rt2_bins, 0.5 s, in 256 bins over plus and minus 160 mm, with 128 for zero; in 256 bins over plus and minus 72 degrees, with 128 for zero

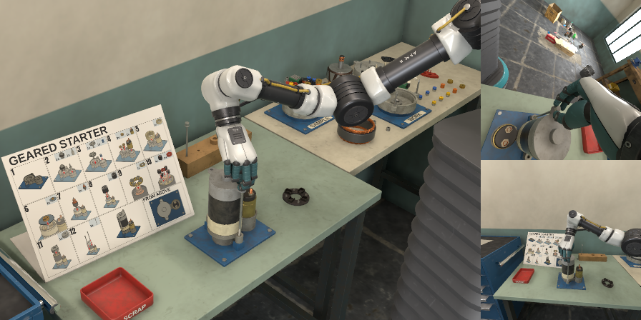R 526 -305 207, 0 0 -100, 9 100 0, 7, tips 15 36 124, 24 58 125, 6 58 125, -10 40 66, -22 39 60. Base. Camera 1197 760 1107, -44 -71 -56, -86 50 5

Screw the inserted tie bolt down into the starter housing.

0 127 127 128 128 128 94 255 129 137 125 127 124 126 127 124 126 128 128 126 128 128 126 128 128 128
